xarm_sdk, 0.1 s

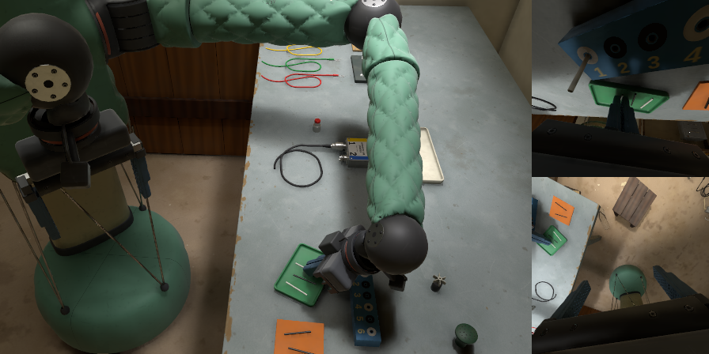R 640 -39 282, 0 0 -100, 0 -100 0, 110. L 744 253 20, -57 -21 -80, 35 -94 0, 2. Camera 1074 -87 713, -58 41 -70, 58 81 0
right.set_servo_cartesian([640.0, -38.6, 281.9, 179.8, 0.1, 0.0])
right.set_gripper_position(850)
left.set_servo_cartesian([743.7, 252.8, 19.6, -179.8, 37.1, 20.5])
left.set_gripper_position(17)

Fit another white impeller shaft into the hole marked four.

right.set_servo_cartesian([640.3, -38.3, 281.6, 179.9, 0.1, 0.0])
left.set_servo_cartesian([743.3, 253.5, 22.7, -179.7, 36.0, 21.1])
left.set_gripper_position(27)
